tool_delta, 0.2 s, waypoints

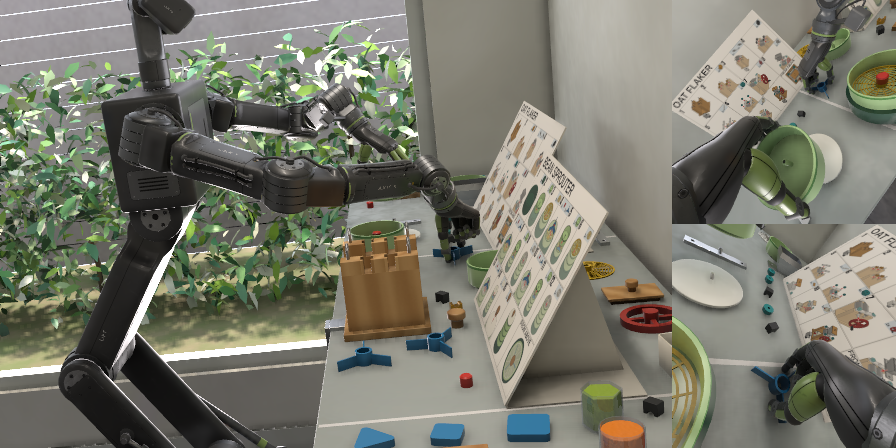R 184 568 1788, 0 100 2, 55 -1 83, 29, tips 15 16 124, 16 77 126, 6 43 74, -10 41 66, -22 39 60. L 54 447 2005, -1 100 0, -92 -1 40, 96, tips 15 16 121, 21 -111 121, 4 -110 125, -12 -106 122, -28 -103 103. Base. Camera 583, -3 26 97, 99 13 0

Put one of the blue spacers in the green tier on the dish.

R500500502500500500499t500501500i500500500m500500500r500500500l500500500 L500500500t497494501i500506502m501509501r500504501 B500500500
